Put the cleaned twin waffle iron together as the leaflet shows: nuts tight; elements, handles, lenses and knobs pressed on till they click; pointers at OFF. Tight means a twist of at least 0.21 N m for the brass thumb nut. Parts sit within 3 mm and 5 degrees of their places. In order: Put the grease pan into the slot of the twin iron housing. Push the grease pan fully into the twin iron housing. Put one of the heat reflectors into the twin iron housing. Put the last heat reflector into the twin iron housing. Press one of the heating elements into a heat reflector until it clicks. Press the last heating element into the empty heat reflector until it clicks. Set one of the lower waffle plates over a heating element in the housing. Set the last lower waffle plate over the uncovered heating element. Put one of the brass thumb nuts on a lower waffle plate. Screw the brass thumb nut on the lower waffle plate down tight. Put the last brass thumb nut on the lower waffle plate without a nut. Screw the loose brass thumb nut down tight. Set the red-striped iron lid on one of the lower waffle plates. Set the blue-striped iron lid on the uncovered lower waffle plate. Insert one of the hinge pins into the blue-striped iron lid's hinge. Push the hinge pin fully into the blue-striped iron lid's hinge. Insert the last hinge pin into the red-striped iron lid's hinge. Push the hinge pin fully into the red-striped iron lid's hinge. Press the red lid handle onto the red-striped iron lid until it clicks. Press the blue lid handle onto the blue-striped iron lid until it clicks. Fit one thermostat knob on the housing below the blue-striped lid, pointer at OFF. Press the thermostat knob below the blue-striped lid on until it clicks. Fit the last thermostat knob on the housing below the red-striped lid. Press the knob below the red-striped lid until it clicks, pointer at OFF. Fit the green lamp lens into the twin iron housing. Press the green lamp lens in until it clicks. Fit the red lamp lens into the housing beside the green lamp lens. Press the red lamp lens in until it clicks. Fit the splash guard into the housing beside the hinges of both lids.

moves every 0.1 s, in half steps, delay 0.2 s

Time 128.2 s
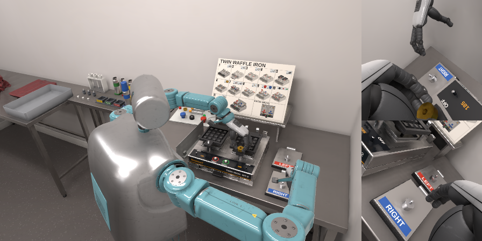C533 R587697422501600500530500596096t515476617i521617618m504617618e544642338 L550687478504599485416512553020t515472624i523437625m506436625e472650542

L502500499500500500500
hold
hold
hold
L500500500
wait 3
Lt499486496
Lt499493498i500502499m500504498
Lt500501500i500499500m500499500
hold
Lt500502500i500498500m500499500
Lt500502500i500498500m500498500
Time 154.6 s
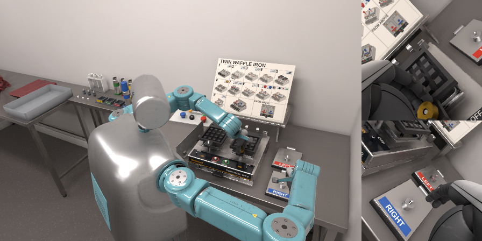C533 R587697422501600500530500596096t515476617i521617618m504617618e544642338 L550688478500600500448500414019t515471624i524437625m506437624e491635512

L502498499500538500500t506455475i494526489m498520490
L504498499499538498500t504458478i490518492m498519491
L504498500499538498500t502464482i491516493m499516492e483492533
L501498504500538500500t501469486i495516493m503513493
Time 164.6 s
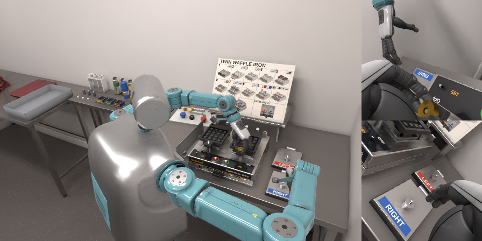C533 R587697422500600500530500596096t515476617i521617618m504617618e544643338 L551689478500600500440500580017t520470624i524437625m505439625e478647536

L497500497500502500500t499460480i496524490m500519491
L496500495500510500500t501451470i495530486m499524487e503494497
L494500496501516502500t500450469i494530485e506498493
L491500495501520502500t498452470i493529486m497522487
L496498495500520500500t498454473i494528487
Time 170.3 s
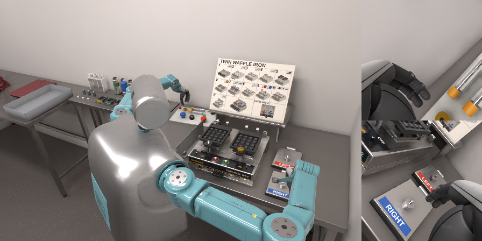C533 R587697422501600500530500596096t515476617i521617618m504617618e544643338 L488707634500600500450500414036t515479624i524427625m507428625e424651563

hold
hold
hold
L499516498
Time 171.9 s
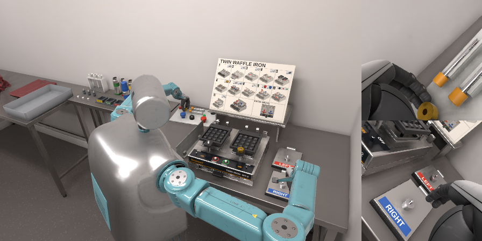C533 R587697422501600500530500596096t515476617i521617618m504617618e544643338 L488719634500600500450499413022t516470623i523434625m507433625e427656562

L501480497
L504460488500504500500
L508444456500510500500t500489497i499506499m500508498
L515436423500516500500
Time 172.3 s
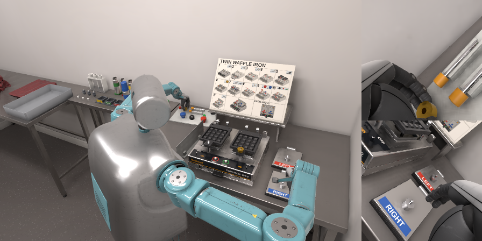C533 R587697422501600500530500596096t515476617i521617618m504617618e544643338 L488717633500600500450500414020t516469623i524435625m506433625e425654562

L520438398500522500500
L524446383500526500500
L528454375497528499500
L526458371497528499500e471482497
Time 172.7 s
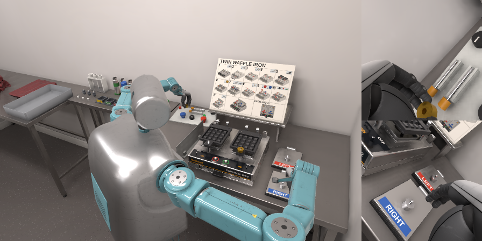C533 R587697422500600500530500596096t515476617i521617618m504617618e544643338 L492704616500600501439500421020t516469623i523435625m506434625e411649562

L526462369498530501500e477482496
L527466369498530501500
L527470369498530501500
L527472369498530501500
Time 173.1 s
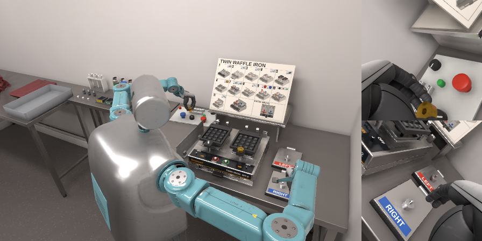C533 R587697422501600500530500596096t515476617i521617618m504617618e544643338 L497695588500600501423500436020t516469624i523435625m506434625e406646562

L529474368498530501500
L529474368498528501500
L529476368498528501500e545484506
L527478369498530501500
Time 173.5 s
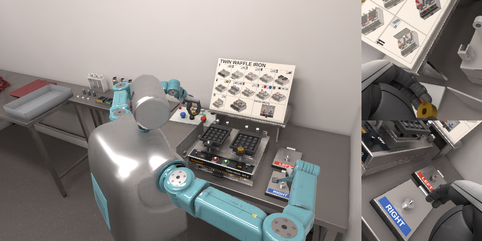C533 R587697422501600500530500596096t515476617i521617618m504617618e544643338 L503689560500600501411500454020t516469624i523435625m506434625e410645562

L527480369498530501500
L527482369498530501500
L527484369498530501500e586482494
L526486371498528501500e592478487
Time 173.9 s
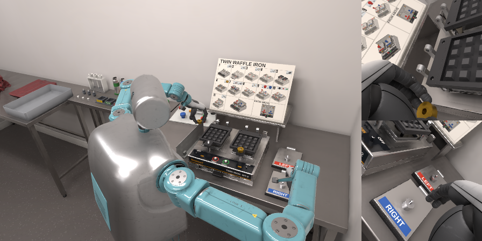C533 R587697422501600500530500596096t515476617i521617618m504617618e544642338 L509684532500600500403500474020t516469624i523435625m506434625e424642563

L524490381500526500500
L521496397499522498500
L516502431497516499500
L507506463498510501500
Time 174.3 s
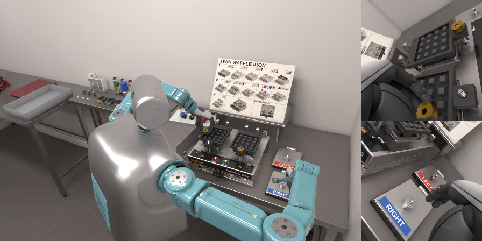C533 R587697422501600500530500596096t515476617i521617618m504617618e544643338 L514682505500600501400500494020t516469624i523435625m506434625e444638559

L503504486
L500502496t499488496
hold
hold
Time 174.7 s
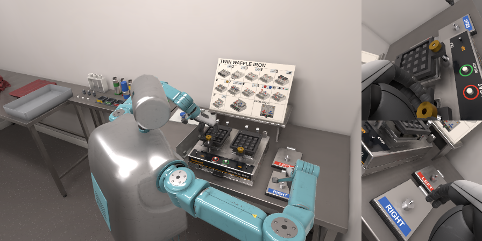C533 R587697422501600500530500596096t515476617i521617618m504617618e544643338 L515683497499600500400499500020t516469623i523435625m506434625e448639557

hold
L500502500501500497500
L500504500
L498508501502500499500
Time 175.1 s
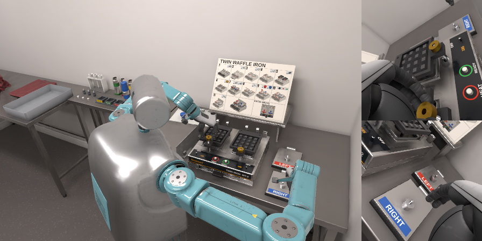C533 R587697422501600500530500596096t515476617i521617618m504617618e544643338 L515683497500600500400500500020t515469623i523436625m506434625e448639557

L498508501
L500508500
L500510500
L500510500
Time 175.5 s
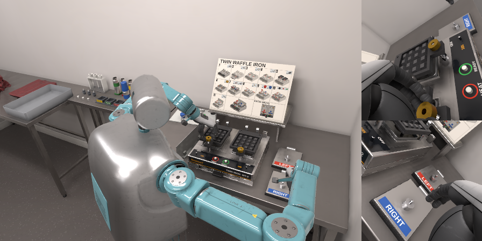C533 R587697422501600500530500596096t515476617i521617618m504617618e544643338 L515684497500600501400500500020t515469623i523436625m506434625e448640557

L500510500
L500508500
L501508502500506500500
L501504502500540500500
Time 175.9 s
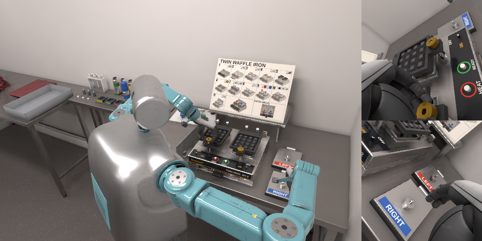C533 R587697422501600500530500596096t515476617i521617618m504617618e544643338 L515686497500600501400500500020t515469623i523436625m506434625e448641557

L501504502501576502500e462494513
L501504502500592500500
L500500500500484500500e507502497
hold
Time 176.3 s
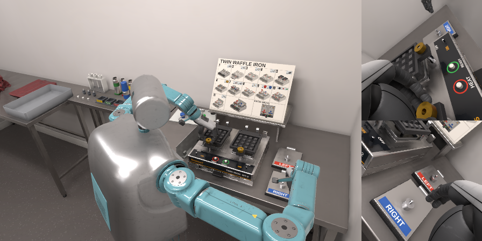C533 R587697422501600500530500596096t515476617i521617618m504617618e544643338 L515687497500600501407500536020t515470623i523436625m506434625e442641559

hold
hold
hold
hold
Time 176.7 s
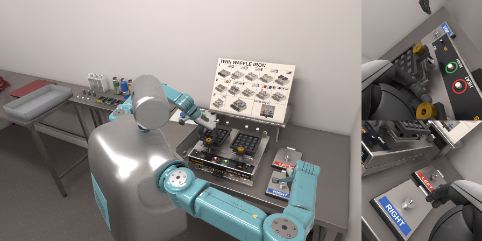C533 R587697422501600500530500596096t515476617i521617618m504617618e544643338 L515687497500600501402500522020t514470623i523436625m506434625e445641559

Lt501491498i499503499m500506498
Lt500497499i500501499m500502499
Lt500501500i500499500m500499500
Lt500501500i500499500
Lt500502500i500498500m500498500
Lt500502500i500497500m500498500
Lt500506500i500494500m500494500
Lt500506500i500494500m500496500
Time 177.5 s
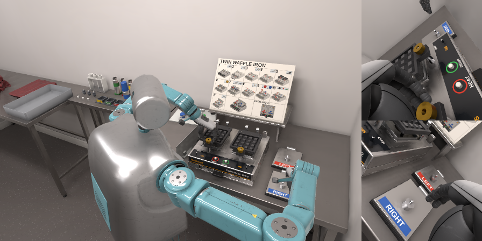C533 R587697422501600500530500596096t515476617i521617618m504617618e544643338 L515687497500600501402500522025t514472623i524433625m506431625e445641559

Lm500497500
Lt501503501i500498501
L503500501t501502501i500499501
L513504499
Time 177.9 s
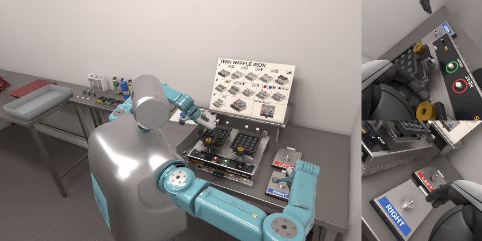C533 R587697422501600500530500596096t515476617i521617618m504617618e544643338 L515687497500600501402500522036t514478624i524428625m506427625e445641559

L523506499497498499500
L527504513497492499500
L527502526500486500500
L535500523500482500500
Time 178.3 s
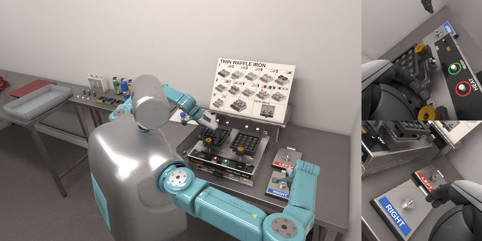C533 R587697422501600500530500596096t515476617i521617618m504617618e544642338 L519688498500600500402500519042t516484625i524427626m506427625e446642558

L540500508499482498500t499493499
L536500488499482498500t501492499
L524500473500480500500t503492499
L506500465500480500500t505494500
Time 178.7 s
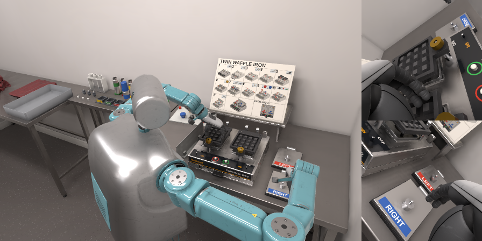C533 R587697422501600500530500596096t515476617i521617618m504617618e544643338 L526688500500600500400500506040t511482624i524427626m506427625e452642556

L486500465500480500500t506498500
L470502478500480500500t506502501
L461502494500480500500t504506501
L461502516500482500500t502508502
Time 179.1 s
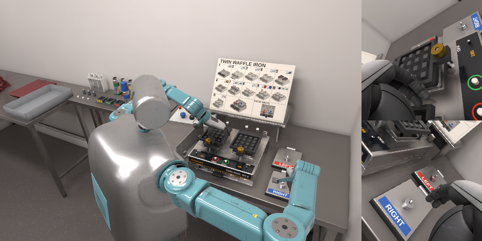C533 R587697422500600500530500596096t515476617i521617618m504617618e544642338 L525688494500600500400500492029t516471623i524427626m506427625e457642553

L468502532500482500500t498509501
L485502543500480500500t495509501
L504502548502480499500t491506500e480494510
L524500538502480499500t490500500
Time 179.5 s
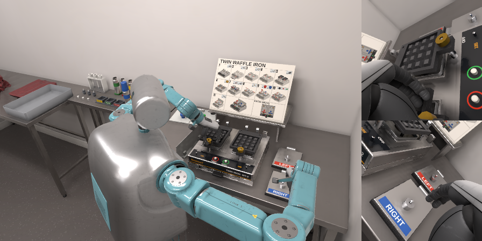C533 R587697421501600500530500596096t515476617i521617618m504617618e544643338 L518688499500600499402500478041t523483625i524427626m506427625e453642555

L537500522500480500500t492494500
L538500502500482500500t496491500
L532500483500482500500t501490499
L516498470502480499500t505491499
